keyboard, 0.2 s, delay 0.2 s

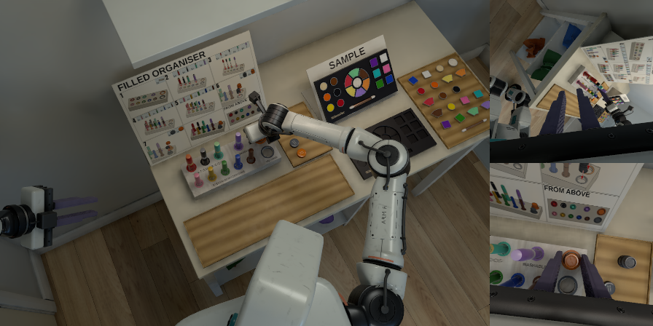R 38 1227 600, -14 95 28, 90 0 44, 38. L -384 1023 308, 52 76 39, 8 -50 86, 23. Base. Camera 1284, -1 92 38, 100 1 0

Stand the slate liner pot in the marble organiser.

R> d1 r14 w1 z6
